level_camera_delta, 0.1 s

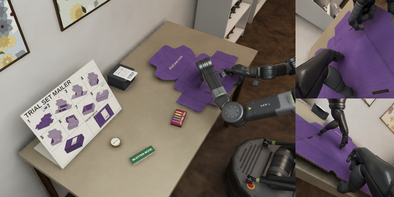R 461 1072 1162, -36 90 23, -76 -43 49, 29, tips 16 17 107, 16 77 108, 6 43 74, -10 40 66, -21 39 60. L 305 1074 1165, -15 99 8, -40 2 -92, 96, tips 13 14 122, 21 -106 124, 4 -106 125, -13 -107 122, -28 -104 102. Base. Camera 1089, 0 73 69, 100 0 0

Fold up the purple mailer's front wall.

R500497500500500500498t499501498i500500500m500500500r500500500l500500500 L500513497500500498500t504496501i500500501m500499500 B500500500
